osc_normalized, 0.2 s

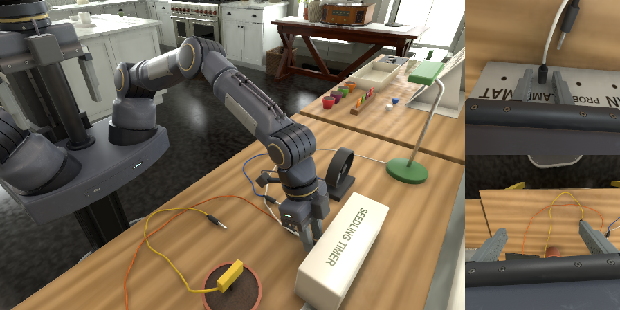R 354 -131 349, 0 0 -100, 0 100 0, 110. L 742 98 48, 34 -3 -94, 8 100 0, 30. Base. Camera 833 -281 529, -51 64 -58, 80 60 -3

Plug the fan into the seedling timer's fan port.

[0.000, 0.000, 0.000, 0.000, 0.000, 0.000, -1.00, -0.063, 0.011, 0.102, 0.000, 0.000, 0.000, 0.46, 0.000, 0.000, 0.000]
